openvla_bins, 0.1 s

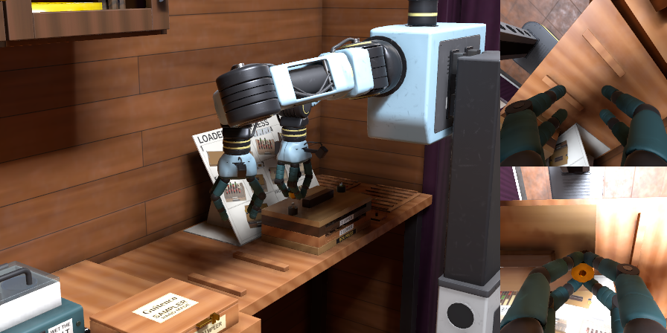R 108 64 1680, 2 97 26, -61 22 -76, 0, tips 19 -7 129, 19 7 130, -19 6 129, -19 -9 130. L -27 98 1505, 1 97 25, -99 4 -13, 45, tips 19 31 131, 19 -30 131, -19 -31 131, -19 31 131. Base. Camera 617, -1 -97 -25

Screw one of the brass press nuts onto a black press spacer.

128 128 128 128 128 128 0 128 128 128 128 128 128 128 128 128 128 128 128 128 128 128 128 128 128 103 128 128 128 128 128 128 128 128 128 128 128 128 128 128 128
